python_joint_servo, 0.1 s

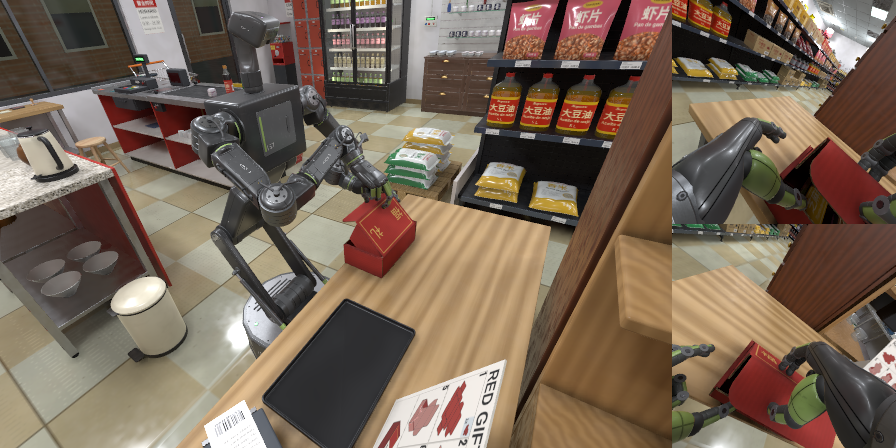R joints 66 13 -73 110 31 -105 81, 455 24 962, 3 1 -100, 100 -3 3, 50, tips 15 14 124, 24 80 125, 6 79 125, -10 40 66, -21 39 60. L joints 18 38 -66 127 -38 -83 155, 439 115 900, 77 -49 -40, -53 -85 0, 88, tips 15 5 125, 23 -98 126, 6 -98 126, -10 -40 63, -22 -39 56. Torso joints 435. Base. Camera 868 -758 1477, -49 67 -56, 83 56 -7
right.servo_j([1.153, 0.222, -1.279, 1.925, 0.533, -1.833, 1.414])
right.gripper.move(0.050)
right.move_thumb(0.015, 0.014, 0.124)
right.move_index(0.024, 0.080, 0.125)
right.move_middle(0.006, 0.079, 0.125)
right.move_ring(-0.010, 0.040, 0.066)
right.move_little(-0.021, 0.039, 0.060)
left.servo_j([0.311, 0.661, -1.153, 2.216, -0.671, -1.444, 2.707])
left.gripper.move(0.088)
left.move_thumb(0.015, 0.005, 0.125)
left.move_index(0.023, -0.098, 0.126)
left.move_middle(0.006, -0.098, 0.126)
left.move_ring(-0.010, -0.040, 0.063)
left.move_little(-0.022, -0.039, 0.056)
torso.move(0.435)
base.move(0.000, 0.000, 0.000)

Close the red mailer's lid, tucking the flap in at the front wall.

right.servo_j([1.152, 0.223, -1.280, 1.924, 0.532, -1.831, 1.414])
right.move_thumb(0.015, 0.014, 0.125)
right.move_index(0.023, 0.080, 0.125)
left.servo_j([0.371, 0.934, -1.131, 2.307, -0.442, -1.164, 2.658])
left.gripper.move(0.089)
left.move_thumb(0.015, 0.006, 0.125)
left.move_index(0.023, -0.100, 0.125)
left.move_middle(0.007, -0.099, 0.126)
left.move_ring(-0.010, -0.040, 0.065)
left.move_little(-0.021, -0.039, 0.057)
